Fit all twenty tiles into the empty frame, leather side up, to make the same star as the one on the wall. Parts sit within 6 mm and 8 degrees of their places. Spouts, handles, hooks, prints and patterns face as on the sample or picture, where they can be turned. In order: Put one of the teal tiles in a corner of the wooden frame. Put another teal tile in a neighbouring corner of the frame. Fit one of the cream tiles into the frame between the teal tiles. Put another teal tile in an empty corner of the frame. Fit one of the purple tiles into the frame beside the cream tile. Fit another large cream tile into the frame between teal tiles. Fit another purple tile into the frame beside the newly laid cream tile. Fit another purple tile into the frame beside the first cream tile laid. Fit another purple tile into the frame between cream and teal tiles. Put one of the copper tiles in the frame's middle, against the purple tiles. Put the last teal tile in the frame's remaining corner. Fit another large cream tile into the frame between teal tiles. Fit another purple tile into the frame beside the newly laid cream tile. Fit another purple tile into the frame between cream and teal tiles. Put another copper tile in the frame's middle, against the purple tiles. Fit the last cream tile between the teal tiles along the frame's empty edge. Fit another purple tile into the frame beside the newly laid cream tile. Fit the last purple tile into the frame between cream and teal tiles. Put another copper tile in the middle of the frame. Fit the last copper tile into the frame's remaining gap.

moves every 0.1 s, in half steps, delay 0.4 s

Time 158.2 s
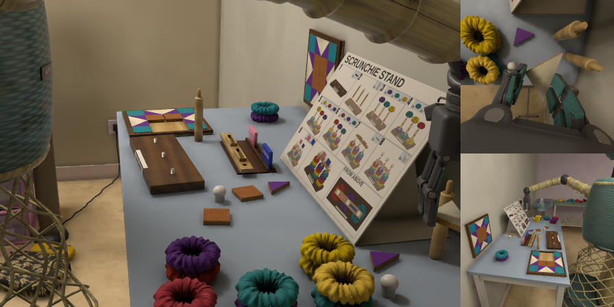C521 R579585420501600499600499490049e470490378

R401492590501522503500e481462504
R401494590502522501500e486462510
R401496590502522501500e490462515
R401498590502522504500e494462523
R403500591502522504500e499462529
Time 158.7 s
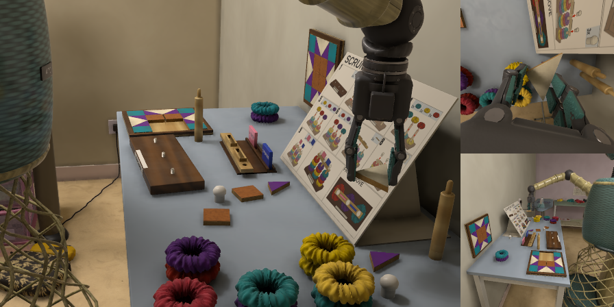C521 R556581441501600499596498473049e463481376

R403502591502522501500e502462536
R403500591502520501500e506460543
R403502591501520503500e511460551
R405502592502522501500e514460561
R405504595502522501500e515460569
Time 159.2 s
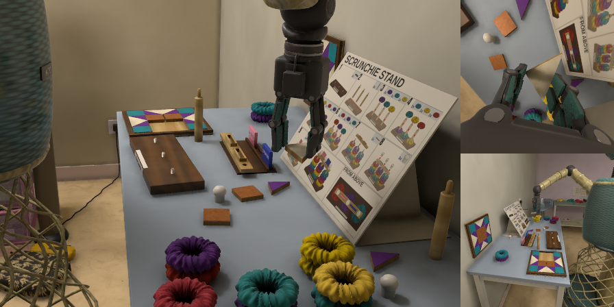C521 R526579468501600499587499451049e460467384

R407504596502522501500e517460580
R409506600502522501500e519460591
R412508602502522501500e520462604
R414508603501522503500e519464613
R418510604502522501500e516468621
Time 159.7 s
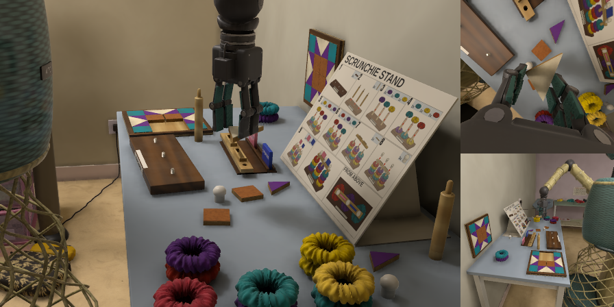C521 R503580491501600499577498436049e463457397

R423514607502522501500e513474628
R427518612503520502500e510480636
R434520617502520501500e507486641
R443524621502522501500e504496646
R456530623502522501500e500506644
